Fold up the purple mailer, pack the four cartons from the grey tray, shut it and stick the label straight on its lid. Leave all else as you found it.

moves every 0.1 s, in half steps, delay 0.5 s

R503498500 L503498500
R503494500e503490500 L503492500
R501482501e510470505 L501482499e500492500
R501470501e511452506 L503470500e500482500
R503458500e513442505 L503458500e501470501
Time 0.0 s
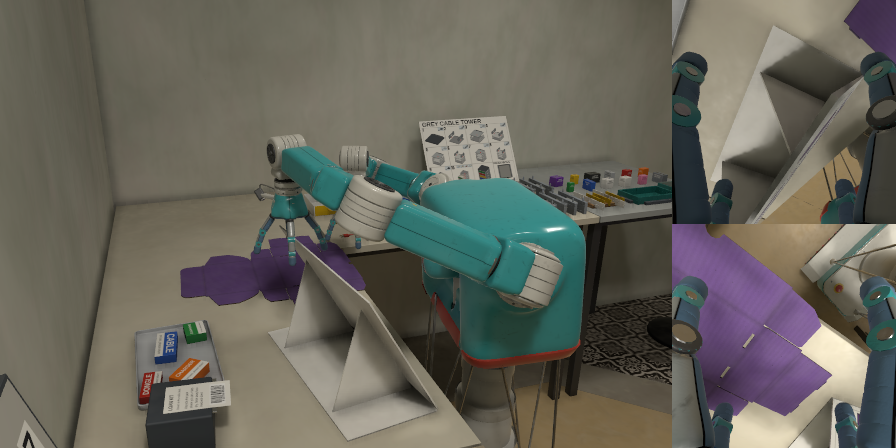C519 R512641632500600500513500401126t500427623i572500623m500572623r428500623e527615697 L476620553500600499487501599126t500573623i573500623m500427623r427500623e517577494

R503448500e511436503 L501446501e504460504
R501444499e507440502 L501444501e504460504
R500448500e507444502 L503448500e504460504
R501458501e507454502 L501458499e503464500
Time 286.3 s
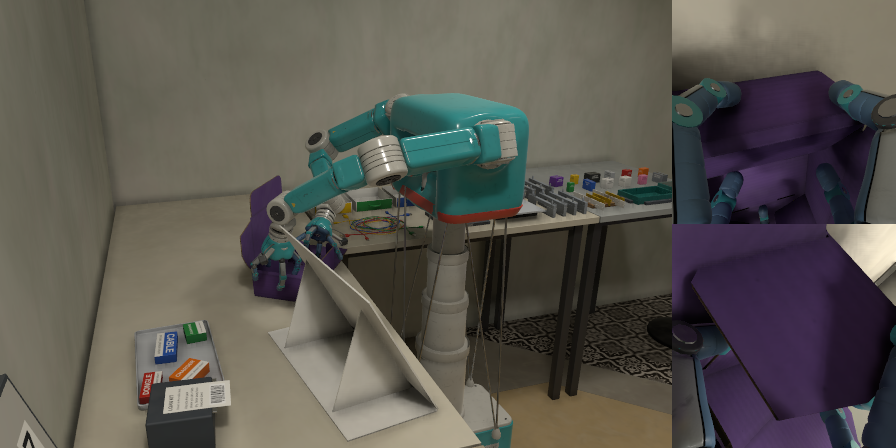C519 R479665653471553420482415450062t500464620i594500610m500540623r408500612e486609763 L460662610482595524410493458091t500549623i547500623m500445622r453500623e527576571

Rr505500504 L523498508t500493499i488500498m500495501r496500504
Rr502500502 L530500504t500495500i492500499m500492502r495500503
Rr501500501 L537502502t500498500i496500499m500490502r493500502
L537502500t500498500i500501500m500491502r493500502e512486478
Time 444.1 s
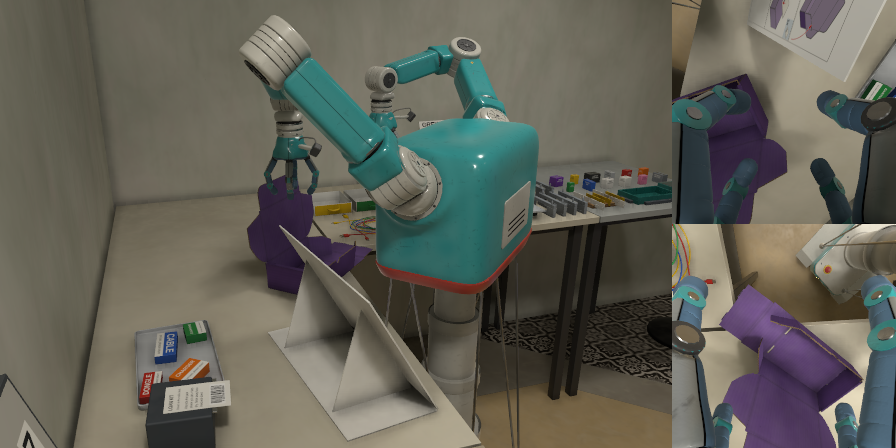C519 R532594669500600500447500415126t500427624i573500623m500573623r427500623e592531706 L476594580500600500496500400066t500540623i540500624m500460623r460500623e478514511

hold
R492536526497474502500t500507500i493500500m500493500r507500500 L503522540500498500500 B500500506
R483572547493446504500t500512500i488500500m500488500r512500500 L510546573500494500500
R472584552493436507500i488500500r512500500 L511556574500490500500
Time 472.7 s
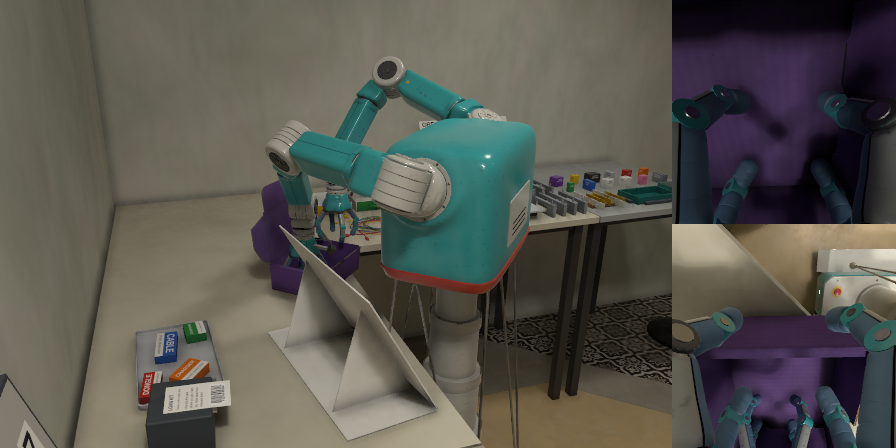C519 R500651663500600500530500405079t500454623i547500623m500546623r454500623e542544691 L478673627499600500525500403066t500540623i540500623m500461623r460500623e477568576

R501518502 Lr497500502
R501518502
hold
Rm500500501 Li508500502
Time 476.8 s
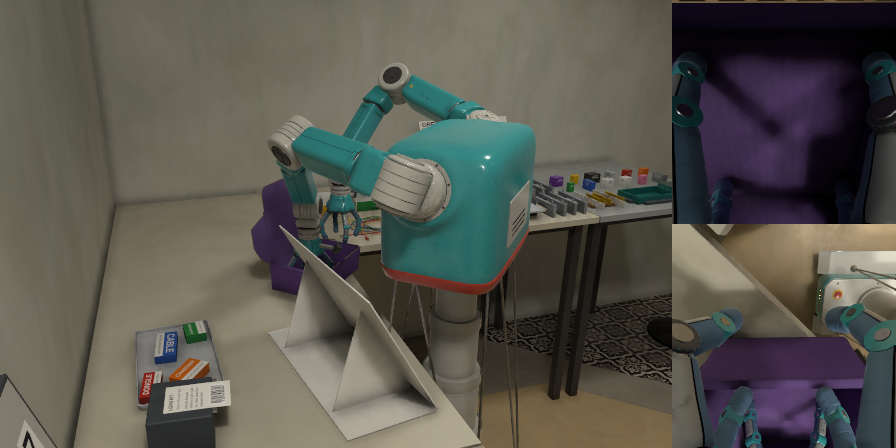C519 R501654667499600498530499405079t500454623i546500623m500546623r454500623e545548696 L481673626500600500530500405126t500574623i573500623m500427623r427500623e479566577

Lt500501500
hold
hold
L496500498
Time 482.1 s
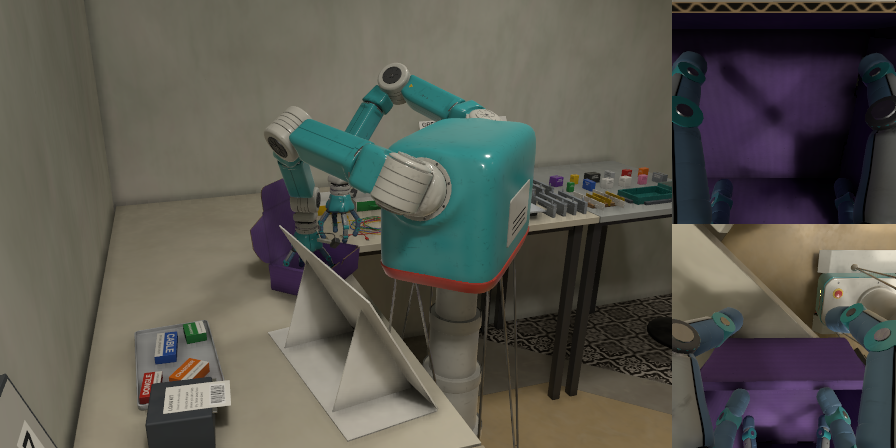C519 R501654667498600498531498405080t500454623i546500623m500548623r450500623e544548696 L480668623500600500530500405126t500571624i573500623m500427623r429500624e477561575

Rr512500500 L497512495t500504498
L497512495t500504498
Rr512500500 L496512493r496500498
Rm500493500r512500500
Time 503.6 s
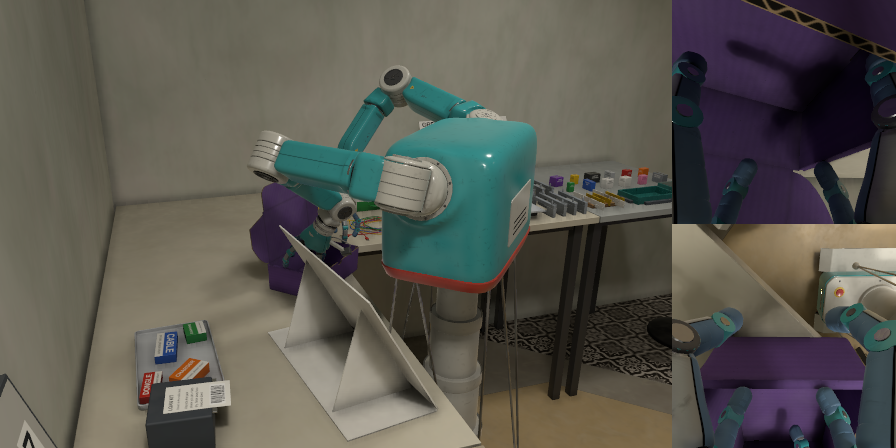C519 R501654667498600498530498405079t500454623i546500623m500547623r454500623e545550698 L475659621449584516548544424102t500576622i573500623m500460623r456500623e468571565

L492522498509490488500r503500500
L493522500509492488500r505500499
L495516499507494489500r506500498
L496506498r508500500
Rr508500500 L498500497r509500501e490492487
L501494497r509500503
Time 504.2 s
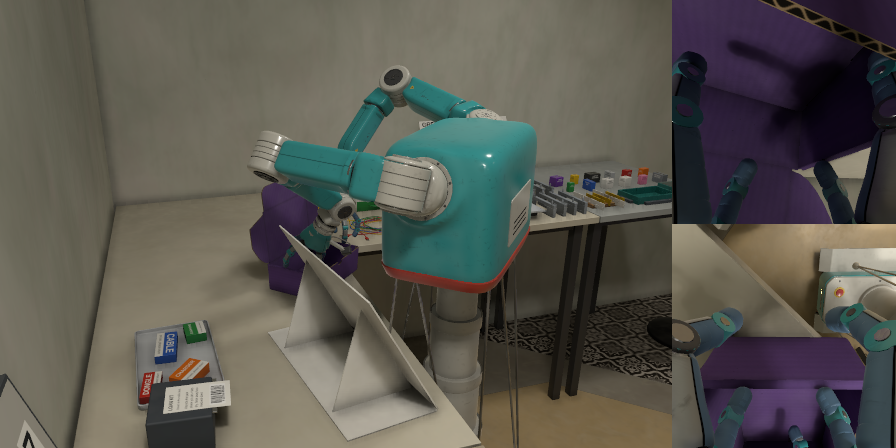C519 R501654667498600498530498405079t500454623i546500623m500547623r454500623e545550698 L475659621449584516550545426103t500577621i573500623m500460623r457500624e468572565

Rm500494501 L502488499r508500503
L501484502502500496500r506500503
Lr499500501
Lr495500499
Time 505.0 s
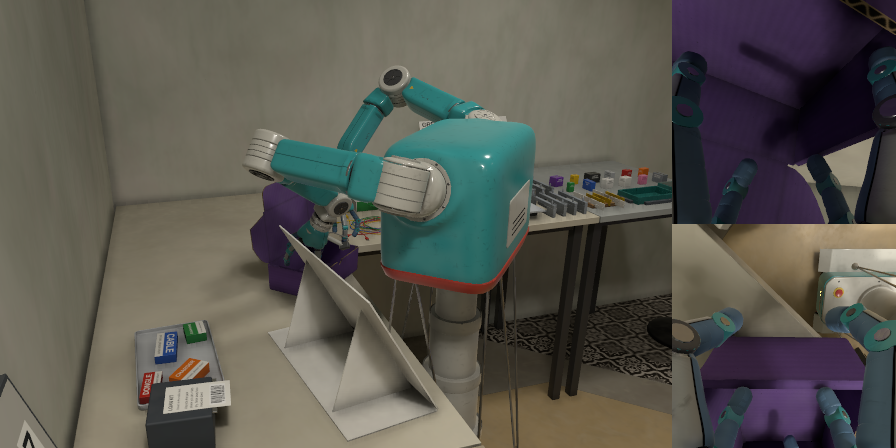C519 R500654667498600498530498405079t500454623i546500623m500547623r454500623e545550698 L474656621452586517556545430104t500577621i573500623m500460623r465500625e466569562

L512498528485524474500t500480502
L512502523480530470500t500483500i490500499
Rm500493501r508500501 L509506515478532467500t500486500i490500500
L506514510479534464500t500489500i489500500
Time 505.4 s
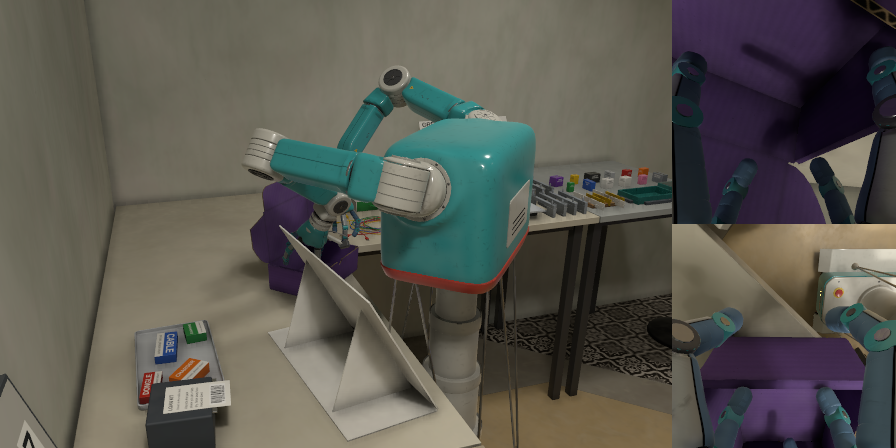C519 R500654667498600498530498405079t500454623i546500623m500547623r454500623e545550698 L474656621453586517556545430104t500577621i573500623m500460623r460500624e466569562

L505524509479534464500t500490500i489500500
L503548505482528474500t500491500i489500500
L500566507487518482500t500496500i489500500
L493560509t500497500i495500500
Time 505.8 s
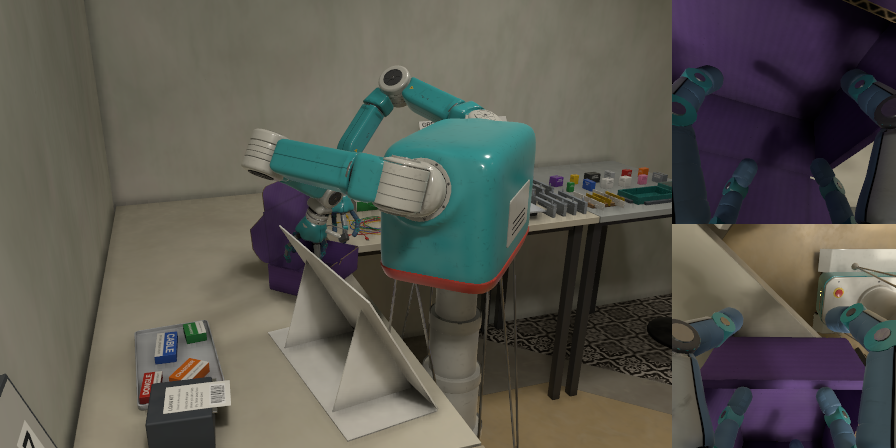C519 R500654667498600498530498405079t500454623i546500623m500547623r454500623e545550698 L477657625473595513549525416081t500554623i559500623m500460623r460500623e465570561

L488542507499502498500i495500500
Rr507500501 L490534503t500496499i497500499m500505499r504500499e509520507
L497532502t500499500i497500500m500500499r499500500
L498524501m500499500r499500500
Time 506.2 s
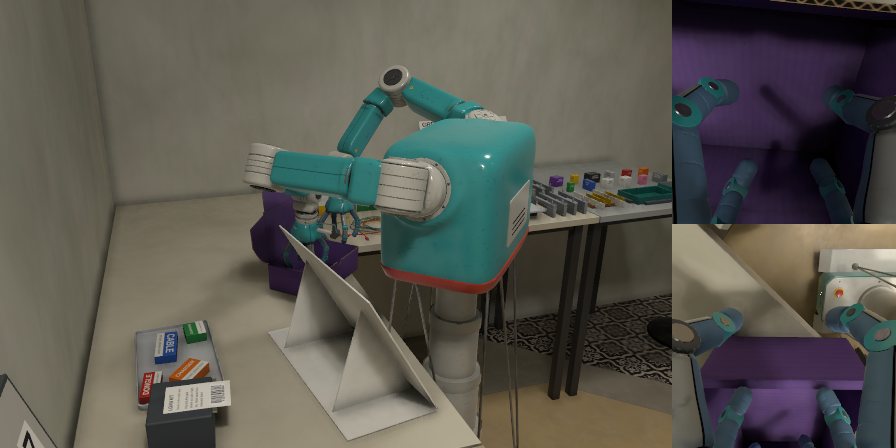C519 R500654667498600498530498405079t500454623i546500623m500547623r454500623e545550698 L479665626497600501532502405068t500542623i546500623m500460623r460500623e466582563

Rm500493501 Lr499500501
Lr498500501
Rr507500500 Lm500498501
L498520501t500505500i502500501m500493501r493500501
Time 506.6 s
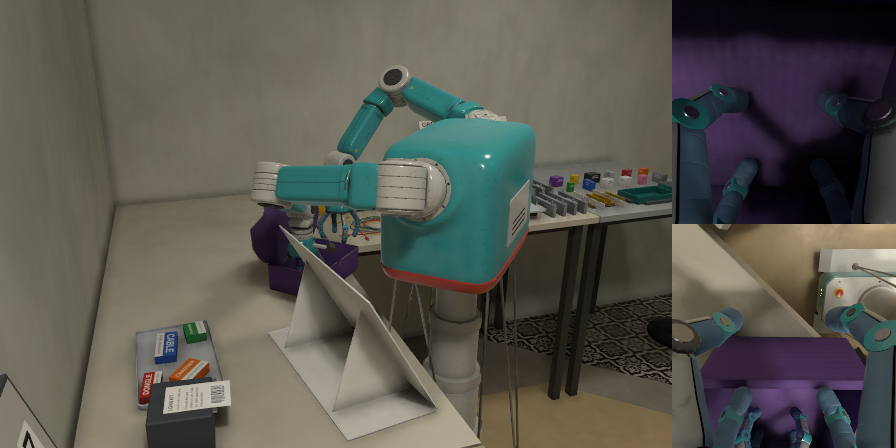C519 R500654667498600498530499405079t500454623i546500623m500547623r454500623e545550698 L477674627500600500530500405065t500539623i541500623m500461623r461500622e468586564

L495506503500504500500t500516500i512500501m500483501r483500501
L497492511500506500500t500522500i519500501m500476501r476500501
L525484539t500515500i520500500m500475499r475500500
L558482566505502497500t500504500i508500499m500490499r487500499
Rr506500501 L568488578522500489500t500498500i500500499m500502499r501500499e529510534
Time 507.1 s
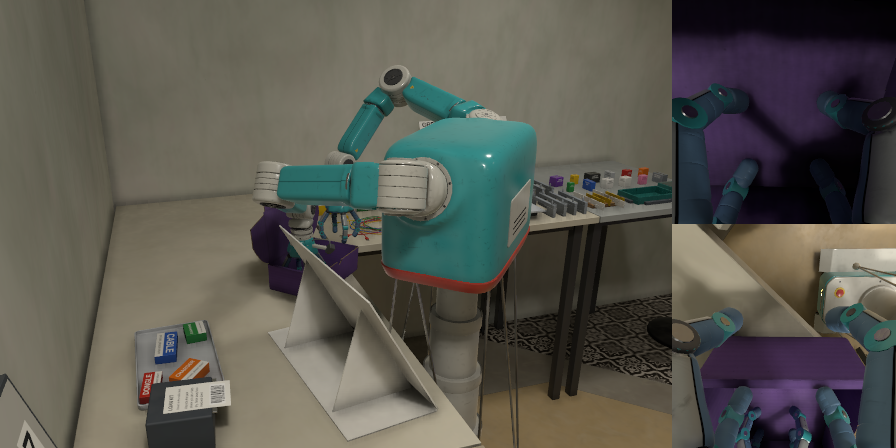C519 R501654667498600498530499405079t500454623i546500623m500546623r454500623e545550698 L477674627500600500530500405065t500539623i541500623m500461622r461500622e468587564

L559494576534500482500m500506500r506500500
L537500555526500485500i498500500r506500500
L517502529
L509502515
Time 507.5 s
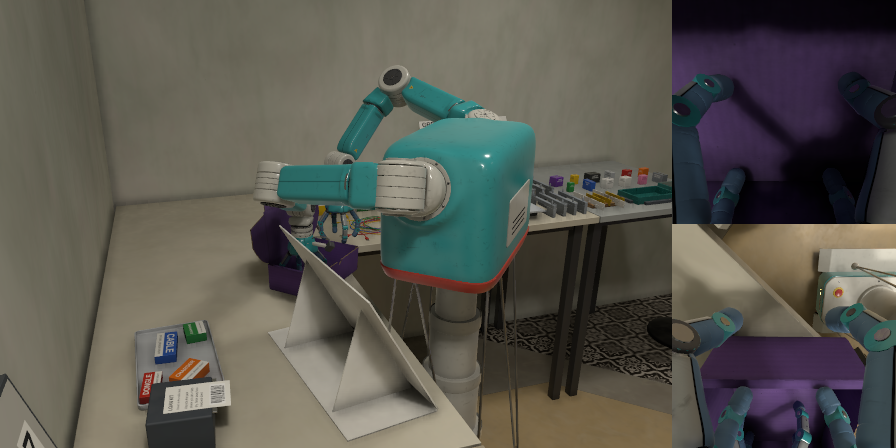C519 R500654667498600498530498405079t500454623i546500623m500546623r454500623e545550698 L481672633501600500527500404107t500559623i559500624m500438623r438500623e473587570

L506500510
Rr505500501 L507500512m500499500
L508500514
Li503500500m500497500
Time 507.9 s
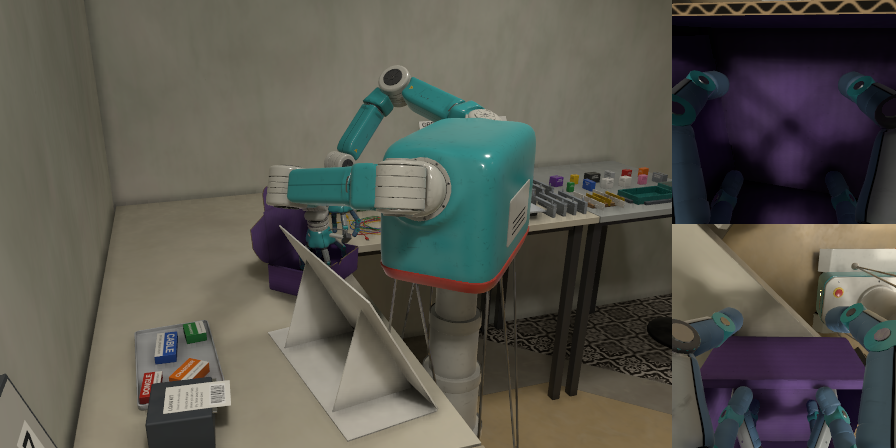C519 R500654667498600498530498405079t500454623i546500623m500546623r454500623e545550698 L491671647510598517528514405101t500557623i557500623m500442623r442500623e475590572

R505520501 Li504500500m500496500
hold
Li505500499m500495500
Rr504500501 Li506500499m500494500
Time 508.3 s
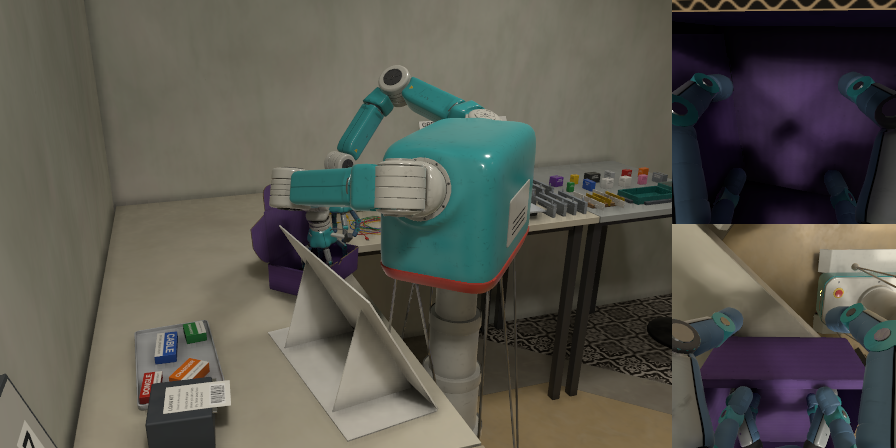C519 R501654667498600498530499405079t500454623i546500623m500546623r454500623e545550698 L492671648510598518528514405097t500556623i554500623m500446623r443500623e476591573

Rm500495501 L507500508
R505522501 L506500506i507500499m500493499
R505524501 L505500504i508500499
Rr503500501 L504500502m500492499
R505526501 Li509500499m500492499
L503498501m500492499
Rm500496501 L502498499i509500499m500492499
Rr502500501 L500498500m500492499
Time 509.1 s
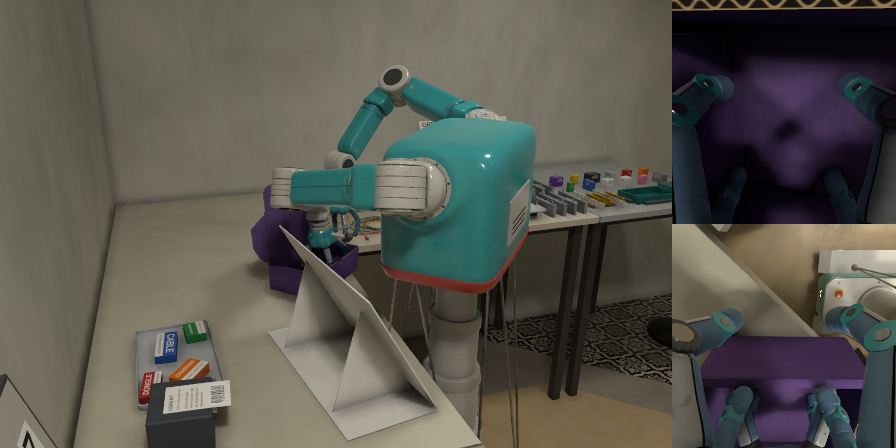C519 R501654667498600498530499405078t500454623i546500623m500546623r455500623e545550698 L492671649510598518528515405097t500556623i554500623m500446623r443500623e477591573

hold
hold
hold
Rm500496502 L472494465483500510500t500491500i494500500m500506500r509500500
Rr501500502 L444492426467500519500t500488500i489500500m500511500r513500500e482464490
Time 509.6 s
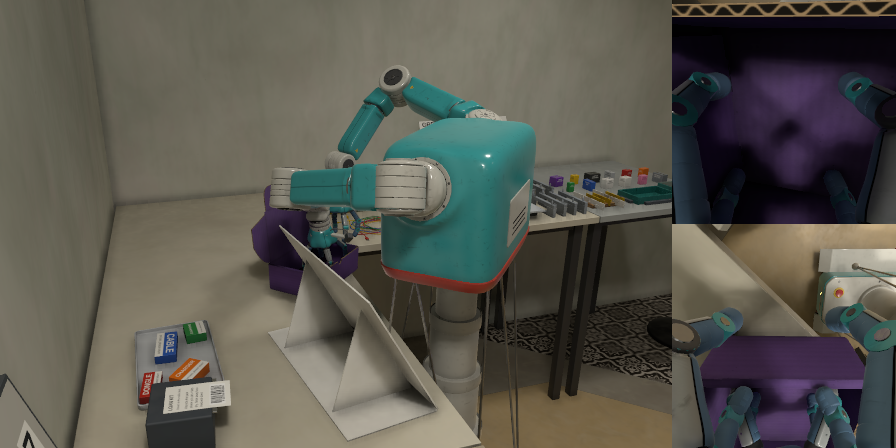C519 R501654667498600498530498405078t500454623i546500623m500546623r455500623e545550698 L492671648510598518528514405099t500556623i557500623m500444623r443500623e476591573

L426498411474500515500t500489500i488500500m500512500r513500500e464468468
L426506418487500505500i489500500m500511500r506500500e456484449
Rm500497502 L450512448494500501500t500497500i490500500m500510500r505500500
L484514484t500498500i495500500m500505500r504500500
Rr500500502 L500522500t500496500i495500500m500504500
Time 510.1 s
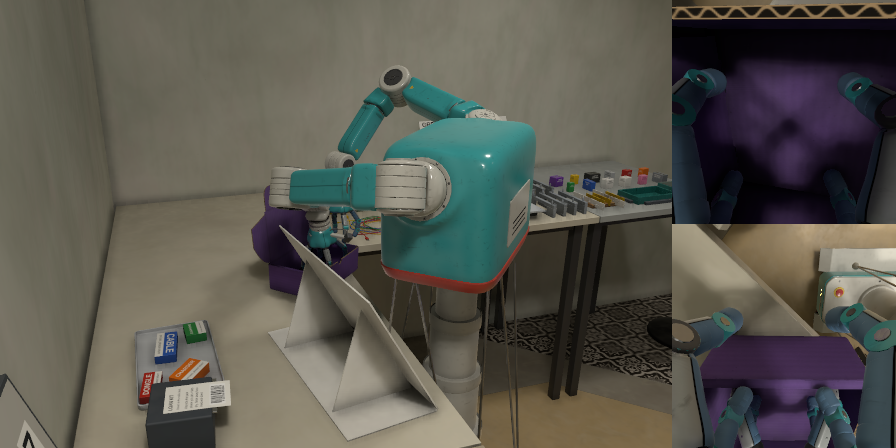C519 R501654667498600497530498405078t500454623i546500623m500546623r455500623e545550698 L488671643505599509528508404095t500552623i557500623m500444623r447500623e474587571

L499526503t500495499i485500497m500515497r515500498
L499524498t500485496i472500492m500527492r527500493
Rm500498502 Lt500481496i469500491m500530491r531500491
L499522503t500484497i485500496m500514496r520500495
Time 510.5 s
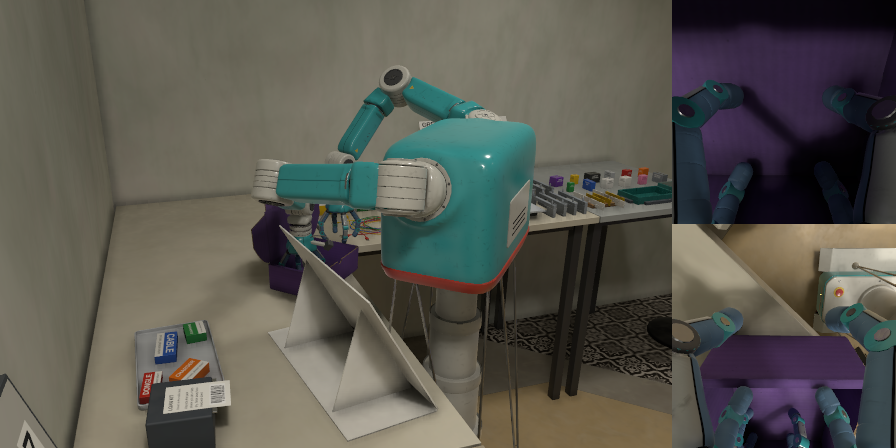C519 R501654667498600497530498405078t500454623i546500623m500546623r455500623e545550698 L476672628500600500527500404073t500544623i543500623m500457623r457500623e468586564

Rr499500501 Lt500501503i519500506m500481506r483500505
R505526504 Lt500503503i525500507m500475507r476500507
Rm500499502
Li514500502m500484503r487500502
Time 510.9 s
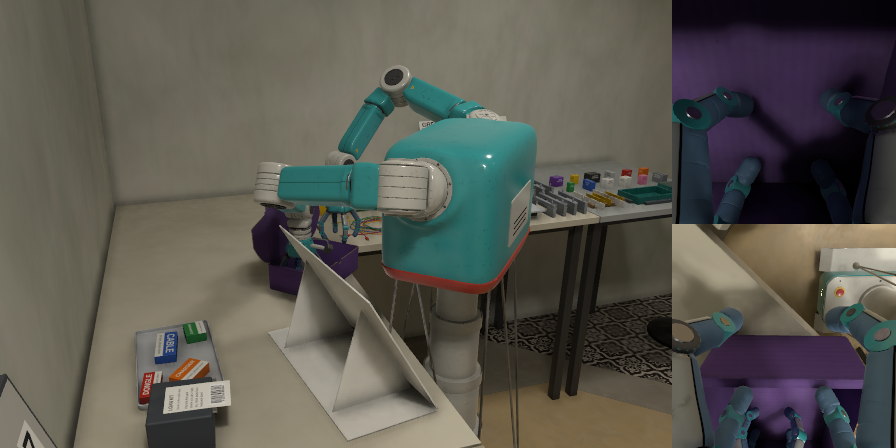C519 R501654667497600498530498405078t500454623i546500623m500545623r455500623e545551698 L476674628499600500528500404057t500541622i531500621m500470621r464500621e469587565

L500522500i512500502m500486502r489500502
Rm500499501 Lt500499501i511500502m500487502r489500502
R497500502500500500500r498500501 L497500502500500500500t500498501i510500501m500487502r489500502 B500500500
Rm500500501 Li510500501m500488502r489500502
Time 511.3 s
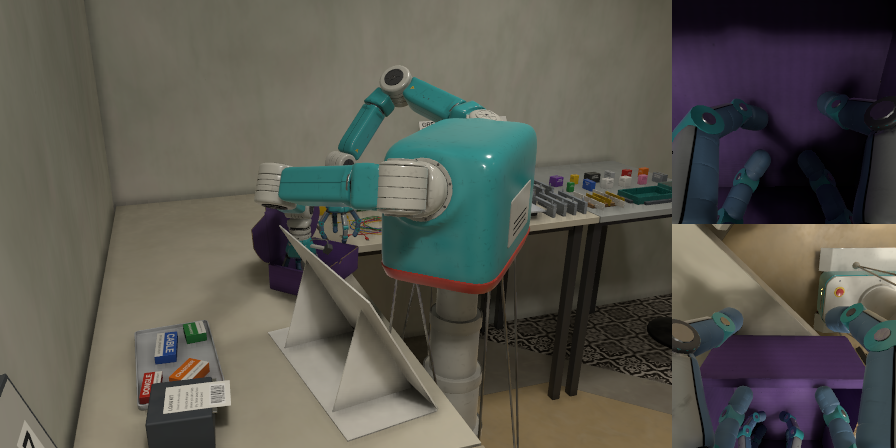C519 R501654667498600497530498405078t500454623i546500623m500545623r454500623e545551698 L476674628500600498527498404057t500541623i530500622m500471621r470500621e469587565

Rr498500500 Lt500499500i505500501m500491501r493500501
Rm500501500r500500499 Lt500500499i498500500r498500500
Rm500501499 Li495500500
Li494500499m500497500r501500500
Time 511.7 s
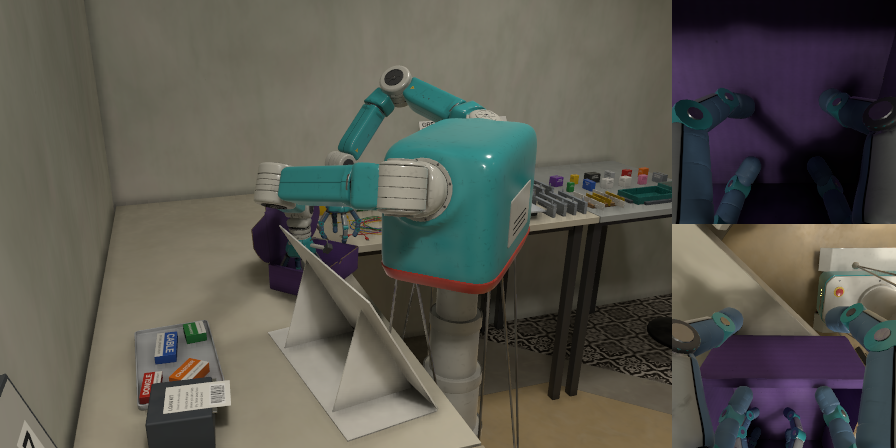C519 R501654667498600497530498405078t500454623i546500623m500545623r455500623e545551698 L476674628500600499527499404064t500541623i537500622m500464622r464500622e469587565

Rm500501499 Lm500498501
R503504501502500499500 L503508498m500499501r502500500
R505516501504500495500 L508520498i499500500m500500501
R507520503506500494500 L510526497501500497500m500501500r503500500
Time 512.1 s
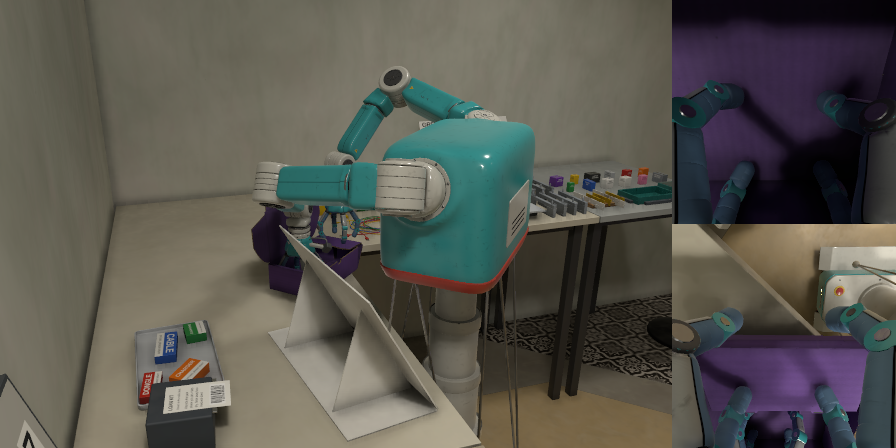C519 R500654667498600497530498405078t500454623i546500623m500545624r453500624e545551698 L475673628500600499527499404071t500540624i544500624m500455623r457500624e469587565

L510526497m500502500r504500500
Rm500500501r501500501 L510526497498500497500i500500501r505500501
Lm500504501r506500501
Rm500500502 Lr507500501
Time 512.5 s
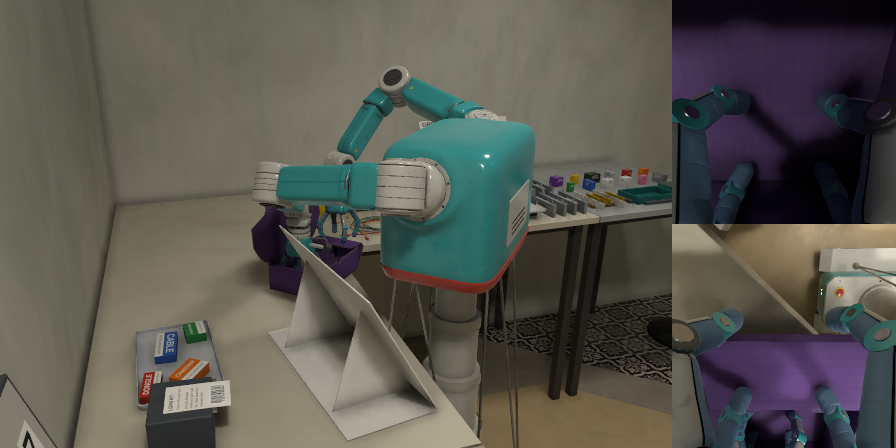C519 R500655667498600498530499405079t500454623i546500623m500546623r453500623e545551698 L475673629499600500527500404071t500540623i540500623m500456623r456500623e469587565

R508516505497502499500r501500502 Lt500500501m500505501r508500501
R506512506482504506500 Li501500501m500506500r509500500
R504510507470506513500 Lm500507500
R502512503466504518500m500501501r502500501 Lm500508500r510500500
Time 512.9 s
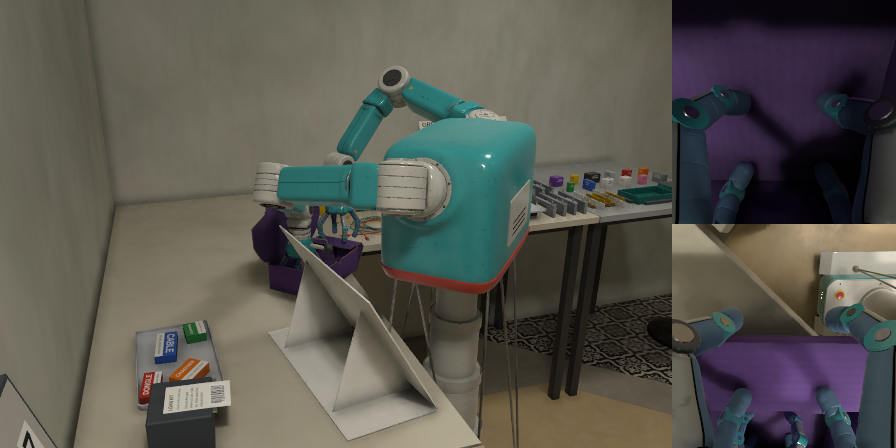C519 R500655667498600499530499405079t500454623i546500623m500546622r453500622e545551697 L475674629499600500528501404071t500540623i539500622m500456623r456500623e468587565

R498510497466500518500 Lm500509500r511500500
R497508490468500517500
R493506488476502514500 Li501500502m500510500r511500500
R488502484488500507500m500500499 Lr512500500
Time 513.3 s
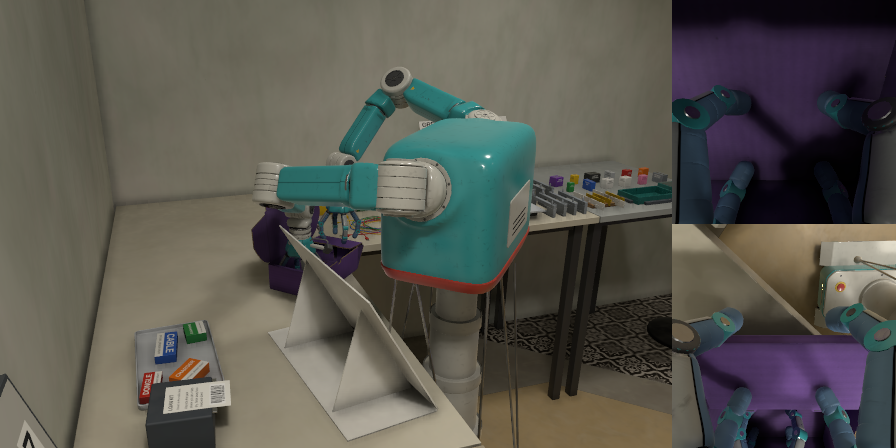C519 R501655667494599489528491405078t500454623i546500623m500546623r453500623e551554704 L475673629499600500528501404070t500540623i539500623m500456624r456500623e468587565

R485498479 Lm500511499
R486498476503500498500r500500499 Lr511500499
R488502479510500494500r499500499 Li502500501m500507499
R489506481517500490500 Lm500497500
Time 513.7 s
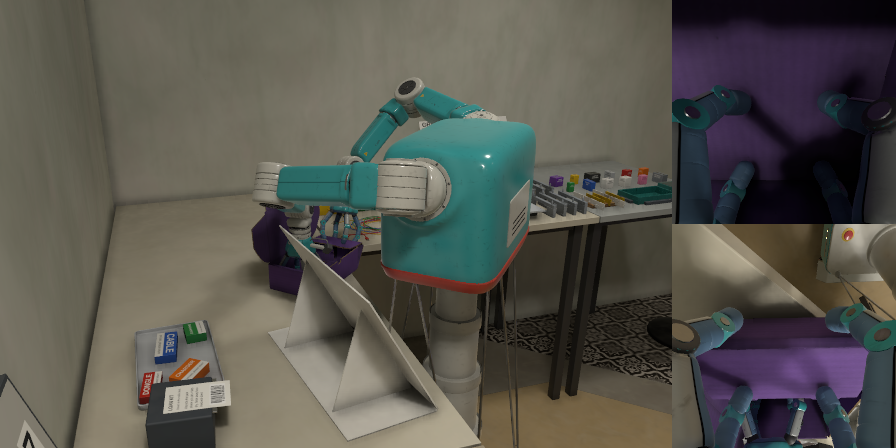C519 R500657666481592465530471409079t500454623i546500623m500547624r454500624e561563712 L475673629499600500528501404070t500540623i539500623m500456624r457500623e468587565

R490506487517500490500 Lm500494500
hold
Lm500496500
Lm500497500
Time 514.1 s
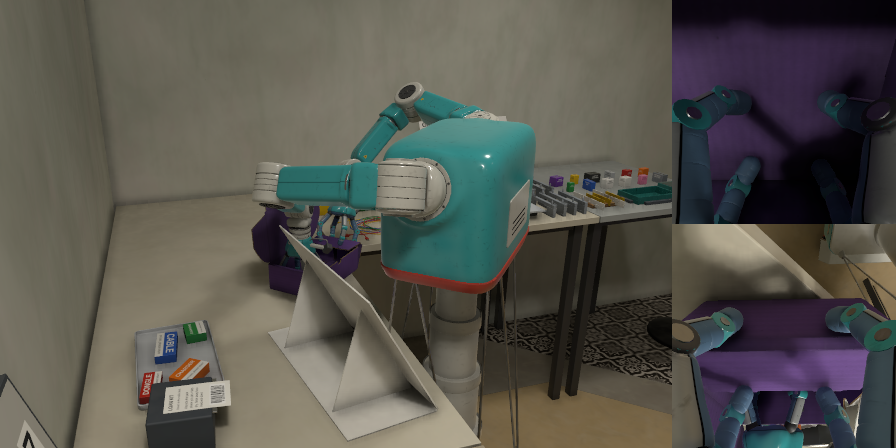C519 R497657661480591464530471409079t500454623i547500623m500546623r455500624e555562709 L475673629499600500527500404060t500540623i539500623m500466623r459500623e468587565

L500498500500500500500
Ri499500500 Li503500502m500497501r508500500
Ri498500500 Li502500501m500499501r500500501
Li499500500r494500501
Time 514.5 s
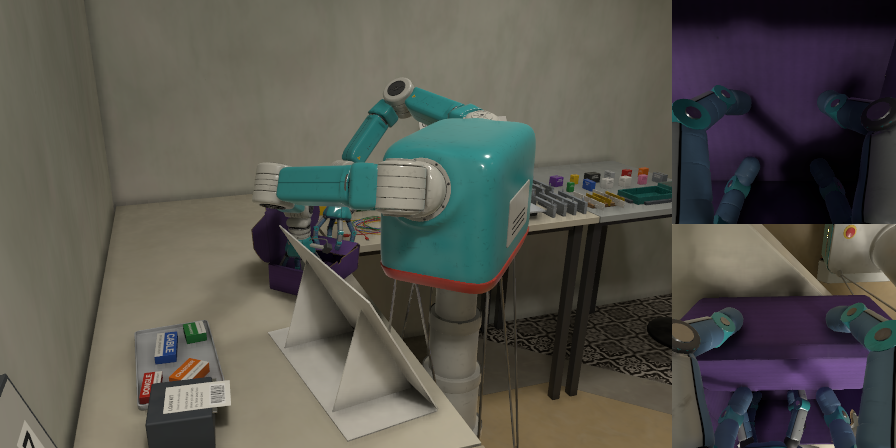C519 R496659659485595473529478407079t500454623i547500623m500546623r454500623e549560704 L475674629500600500528500404064t500540623i539500623m500462623r461500623e469587565

Lm500501500r493500501
Lr494500500
R501498497 L503506498r495500500
R502498496 L507518496r494500500
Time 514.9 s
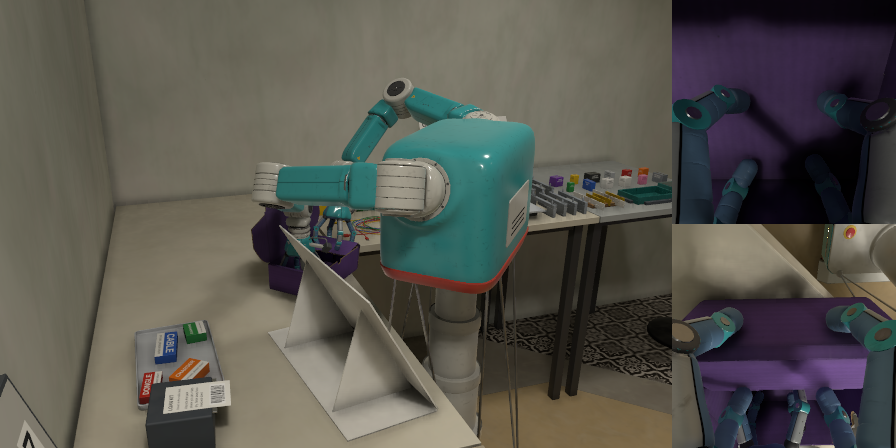C519 R496659659485595472529478407079t500454623i547500623m500547623r454500623e550560705 L475673629500600499528499404067t500540624i540500624m500459623r468500623e468587565

R502496496i498500499 L508524493500500500500i501500500
R501498497 Li501500500m500501500r495500500
Lr494500500
Ri499500500
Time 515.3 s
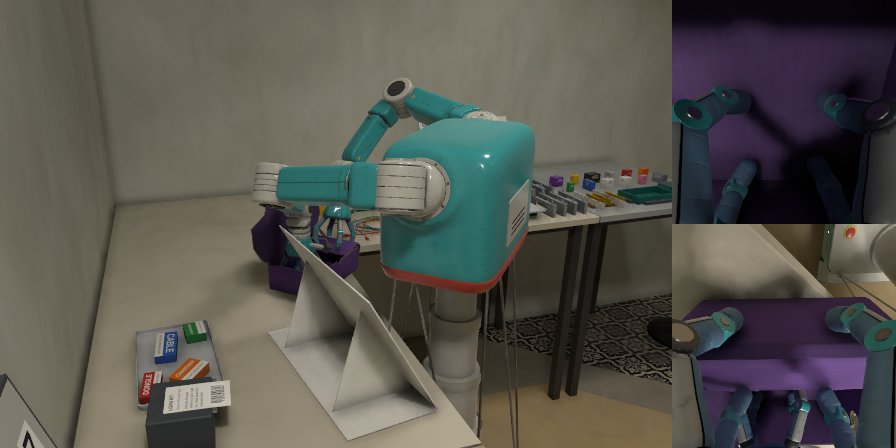C519 R496659659485595473529478407079t500454623i547500623m500547623r454500623e550560704 L475673629500600500528500404067t500540624i540500624m500460623r464500623e468587565

hold
Lr496500501
hold
R502498499 Lm500502500
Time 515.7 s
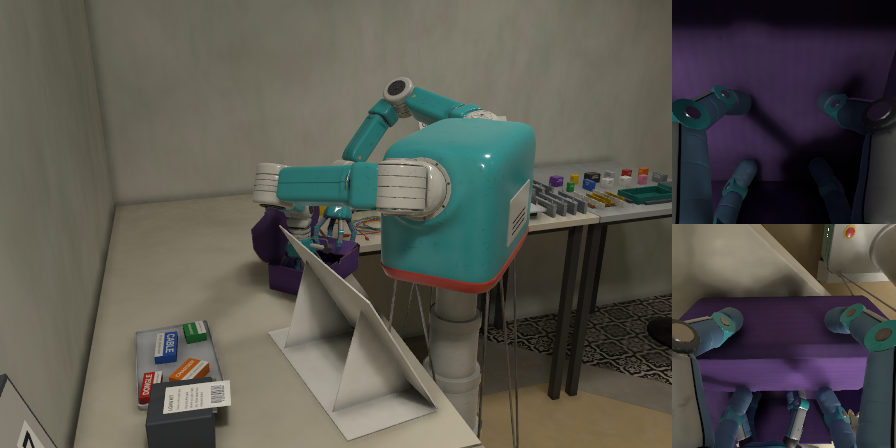C519 R496659659485595473529478407079t500454623i546500623m500547623r454500623e549560704 L475674629499600500528500404067t500540623i539500623m500460623r462500622e468587564

Lr498500501
Li502500501
Ri500500501
Lm500503501
R499498498503500498500t500504500i499500500m500496500r504500500 Lr499500502
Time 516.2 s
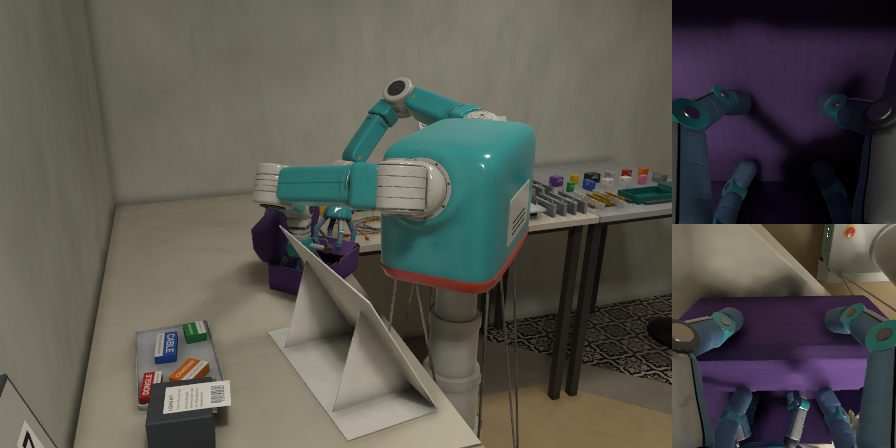C519 R496659659485595473529478407079t500454623i546500623m500547623r454500623e549559704 L475674629499600500528500404067t500539623i539500623m500459623r459500623e468587565

R499504494510500494500t500505500i499500500m500495500r505500500 Li502500502
R498514489519500489500t500505500i500500499m500495500
R499520494522500487500t500499500m500495500r505500500 Lt500501500
R500522500522500489500i501500500m500495500r505500500 Lm500503500r500500501
R500524504518500491500m500495500r505500500
R503524505515500491500m500499500r505500500 Lm500503500
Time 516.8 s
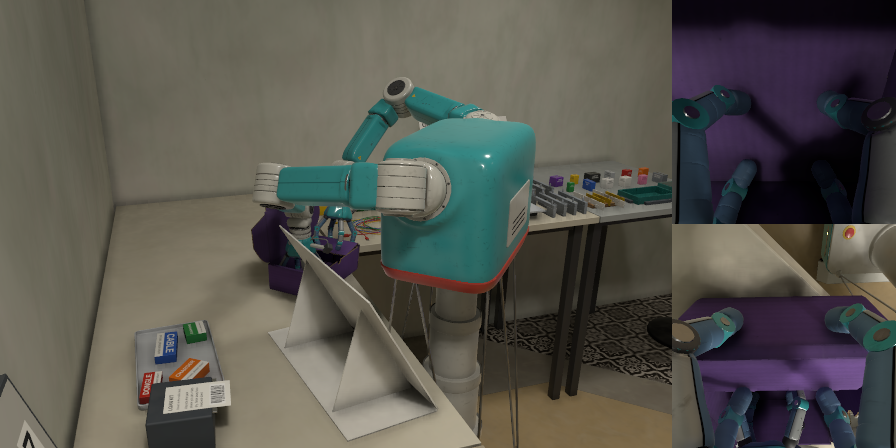C519 R496659658486596475529479406076t500455623i546500623m500545623r454500623e547558702 L475674629499600500528500404067t500540623i539500623m500459623r459500623e468587565

R500520504515500491500t500507499i489500499m500491498r509500498 L506524494m500503500
R500514504512500493500 Li503500501r501500501
R502510503507500496500r506500499
R503510505 Li504500501r502500501
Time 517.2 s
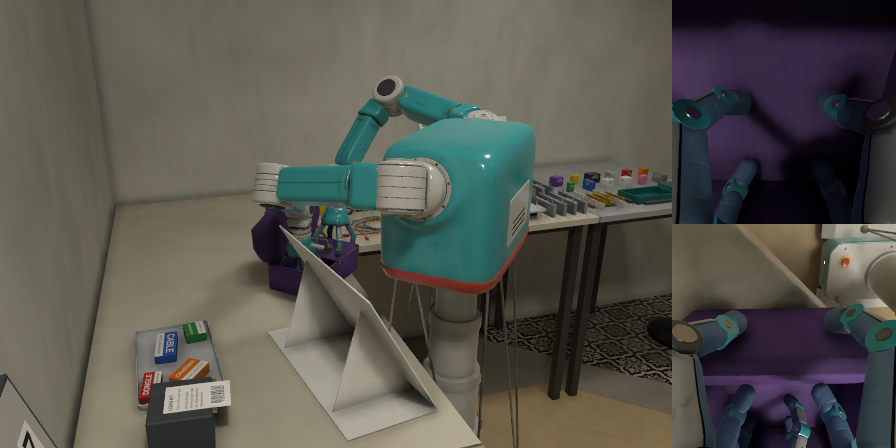C519 R497663657494599490527492404070t500456623i546500623m500540623r459500623e538558693 L476673629499600501528501404066t500540623i539500623m500460624r459500623e468587564

R502506503t500506500i494500500m500493500r507500500
R502502503t500506500i494500500m500493500r507500500 Lm500502500
Rt500507499i493500499m500492499r508500499 Li504500502r503500501
R500500504t500507499i491500499m500490498r510500498 Lm500501500
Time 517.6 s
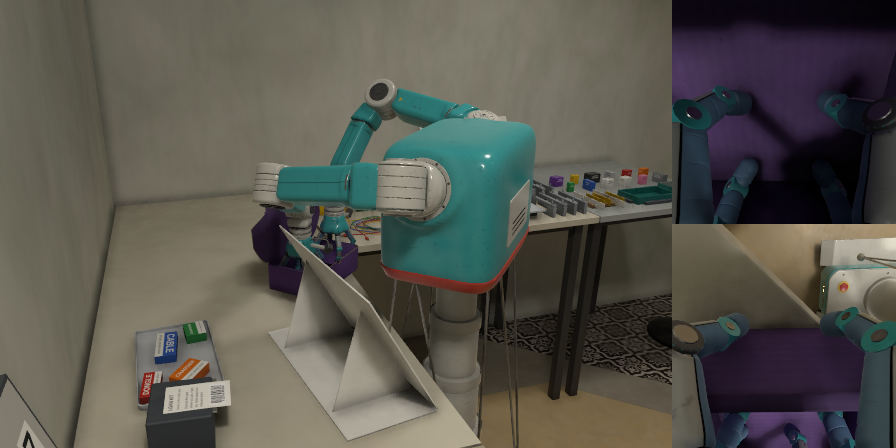C519 R497667658499600500527500404058t500461622i538500622m500533622r466500622e534559689 L476673629499600501528501404065t500540623i539500623m500461623r459500623e468587564

Rt500508499i491500498m500489497r511500497
R499496503t500508499i490500498m500488497r512500497 Li505500502m500501499r504500501
R501494502t500508498i490500497m500488496r512500496 Lt500500501
R501492502t500508498i490500497m500488496r511500496
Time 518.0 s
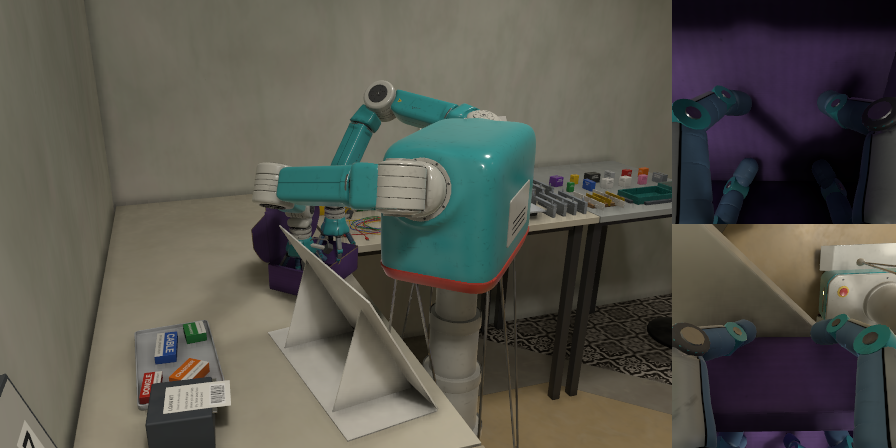C519 R498669659500600500527500404049t500466622i533500622m500529622r470500622e534560689 L476673629499600501528501404065t500540623i539500623m500461623r459500623e468587564

R501492502t500508498i491500497m500489496r511500496 Lm500499500r505500501
R498490501t500507498i491500497m500489496r510500496
R498490501t500507498i491500497m500489496r510500496 Li506500502m500498501
R498490501t500507498i489500495m500488494r511500495
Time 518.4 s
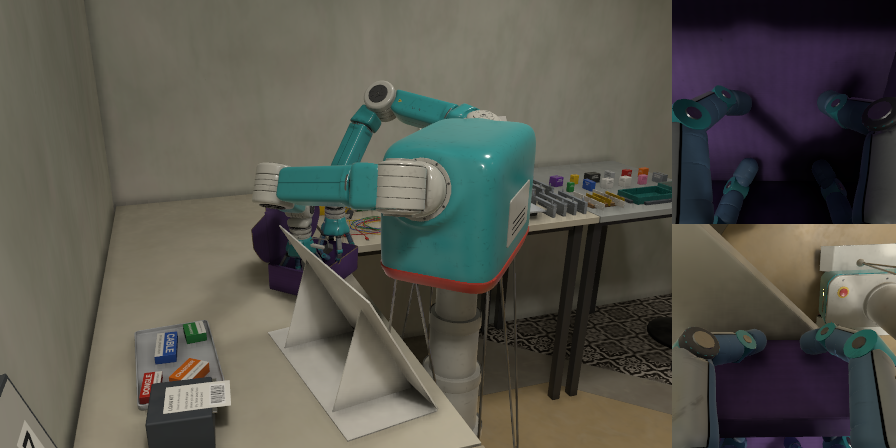C519 R498669659500600500527500404029t500476621i522500620m500519620r481500620e534560689 L476673629499600501528501404065t500540623i539500623m500462623r459500623e468587564

R498490501i488500494m500486493r513500494
Rt500507496i486500492m500485491r514500492 Lr506500501
Rt500508496i485500492m500484490r515500491
Rt500509495i484500491m500483489r516500490
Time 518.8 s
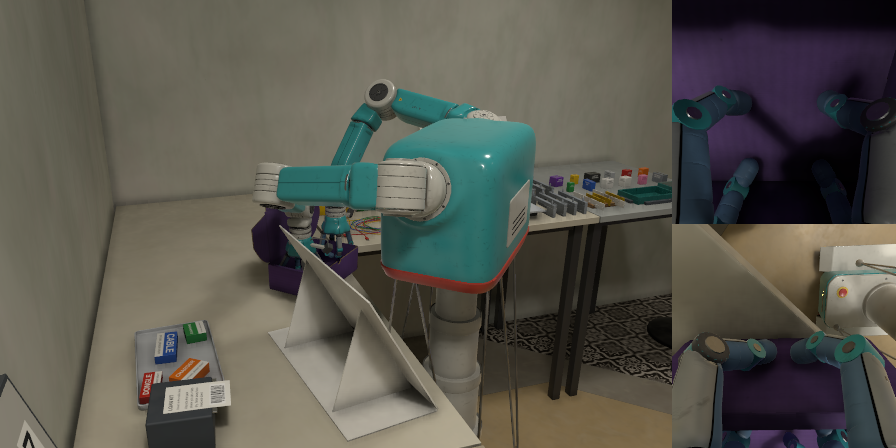C519 R498667659500600500527500404013t500485619i515500619m500511619r488500618e535559690 L476673629499600500528500404065t500540623i539500623m500461623r459500623e468587565

Ri483500490m500482488r517500489 Lt500501500i507500501r507500500
Rt500510494i482500489m500481487r518500488
Rt500511494i481500488m500480486r519500487
Rt500511493i480500487m500479485r520500486 Lr507500500
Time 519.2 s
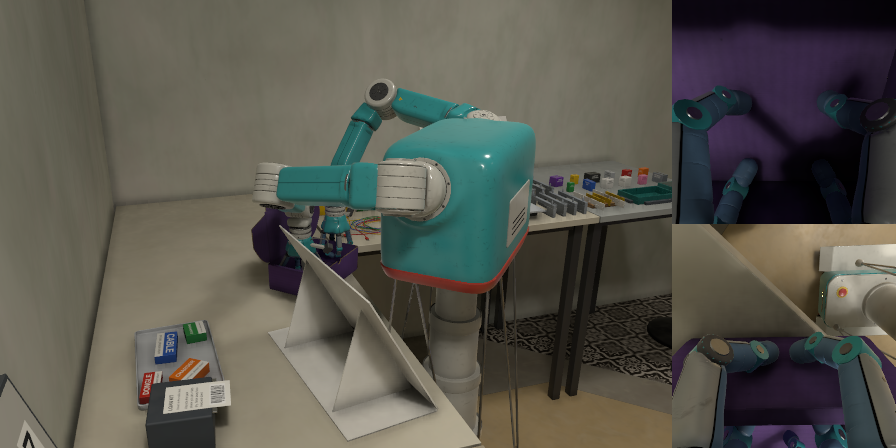C519 R498667659500600500527500404012t500486620i515500620m500511620r489500619e535559690 L476673629499600500528500404066t500540624i539500623m500460623r459500623e468587565

Rt500512493i479500486m500478484r521500485
Rt500512492i478500485m500477483r522500484 Lr508500500
Rt500513492i477500484m500476482r523500483
Rt500514491i476500483m500475481r524500482 Li507500502
Ri475501482m500475480r525501481
R500498500t500515490i474501481m500474478r525501480
R500502500i473501480m500473478r526501479 Lm500500499r509500500
R500504500t500516489i472501479m500472476r527501478
R500510500t500517489i472501478m500472475r528501477 Li508500502
R500514500t500518487
R500516500t500519487i471500477m500471475r529500476 Lm500500501
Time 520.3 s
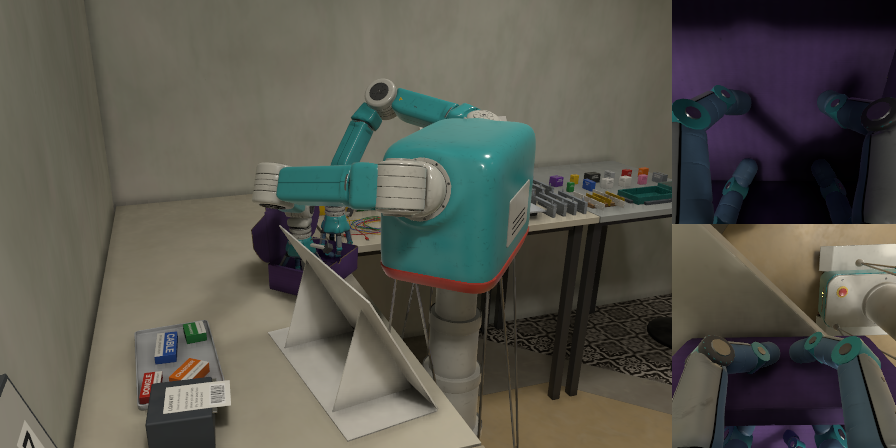C519 R498667660500600500527500404010t500487619i515500620m500511620r489500619e535559690 L475673629499600500528501404066t500540623i539500623m500460623r459500623e468587564

Rt500519486i470500476m500470474r529500475 Lt500500499
Rt500520485i469500475m500469472r530500473 Lr509500499
hold
R500516500 Lt500500501
Lt500500501r508500500
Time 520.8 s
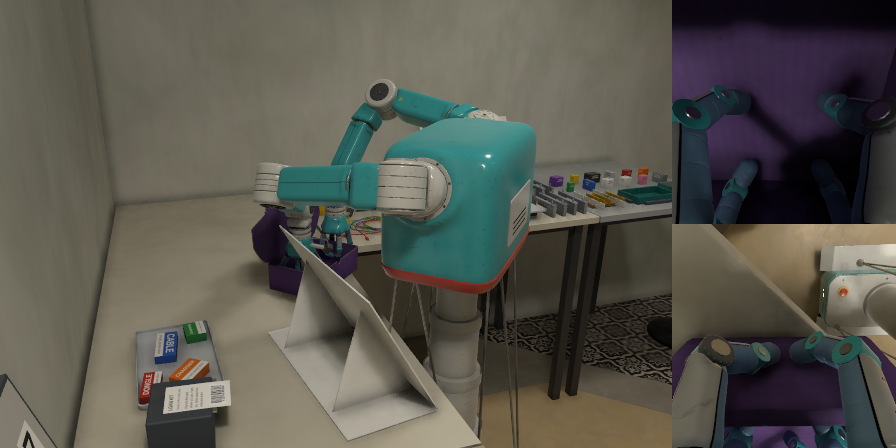C519 R498667659499600500527500404010t500487619i515500619m500510619r489500619e535559690 L475673629499600500528501404066t500540623i540500623m500460623r459500623e468587565

hold
Rt500519486i469500476m500470473r529500475 Lr503500500
R501516502t500512492i478500485m500479484r521500485 Lr502500500
R503516505t500497500i497500498m500500498r500500498 Lr501500500
Rt500485504i513500504m500517504r483500504 Lr500500501
